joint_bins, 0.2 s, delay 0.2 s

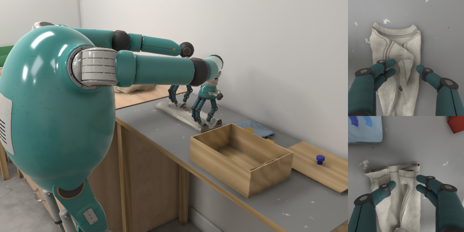R joints 83 27 -74 53 91 -90 -140, 533 -103 41, -20 -1 -98, -98 -1 20, 42, tips 0 -30 145, 12 29 146, -12 29 147. L joints 85 24 -75 39 -89 88 31, 577 122 45, -13 0 -99, 99 0 -13, 43, tips 0 31 145, 12 -29 146, -12 -30 146. Torso joints 487. Base. Camera -423 -1204 677, 54 74 -40, 81 -59 1

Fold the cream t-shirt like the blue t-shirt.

130 131 130 133 129 125 131 86 128 128 128 128 128 128 128 128 128 130 133 129 138 129 131 133 87 128 128 128 128 128 128 128 128 128 128 128 128 128
